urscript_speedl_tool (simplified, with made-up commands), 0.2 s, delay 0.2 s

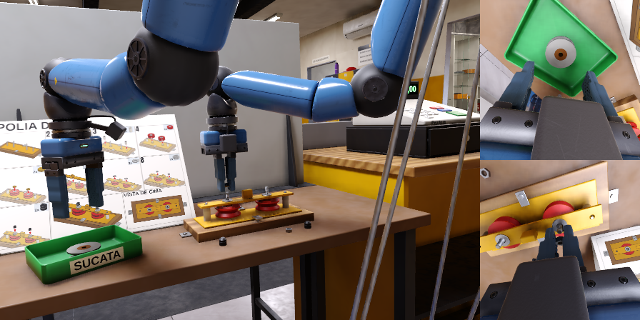R -38 147 778, 0 100 0, -95 0 -32, 12. L -298 141 625, 0 100 0, 37 0 93, 70. Base. Camera 245, -1 12 99, 100 5 0

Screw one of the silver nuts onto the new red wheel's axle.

right: speedl(in_tool([-0.001, 0.002, 0.037, 0.00, 0.00, 0.00]), a=5)
right: rq_move(255)
left: speedl(in_tool([0.000, 0.000, 0.000, 0.00, 0.00, 0.00]), a=5)
left: rq_move(66)
set_base([0.000, 0.000, 0.00])
